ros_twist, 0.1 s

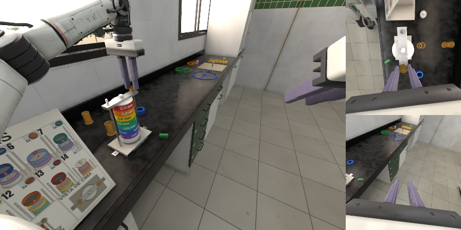R 510 -103 1227, 73 16 -67, 21 -98 0, 30. L 550 411 1149, 0 0 -100, -4 100 0, 29. Base. Head 25 34. Camera 150 38 1364, 75 35 -57, 43 -90 0

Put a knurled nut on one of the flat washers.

right_twist: {linear: {x: 0.000, y: 0.000, z: 0.000}, angular: {x: 0.00, y: 0.00, z: 0.00}}
right_gripper: {position: 0.030}
left_twist: {linear: {x: 0.000, y: 0.000, z: 0.000}, angular: {x: 0.00, y: 0.00, z: -0.02}}
left_gripper: {position: 0.019}
cmd_vel: {linear: {x: 0.000, y: 0.000}, angular: {z: 0.00}}
head: {pan: 0.00, tilt: 0.00}
